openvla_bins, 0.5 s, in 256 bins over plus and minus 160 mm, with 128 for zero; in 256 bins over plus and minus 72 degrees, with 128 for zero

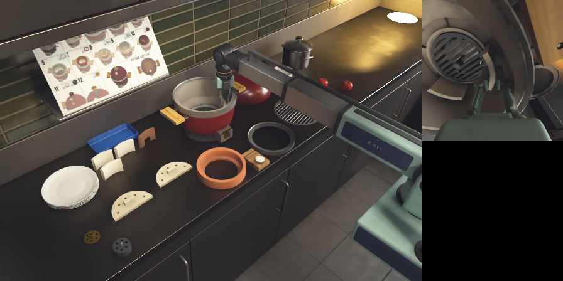R 59 -172 1580, 3 76 65, 98 -14 13, 13. Base. Camera 1028, 0 -76 -65

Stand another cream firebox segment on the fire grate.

128 135 133 128 128 128 0 128 128 128
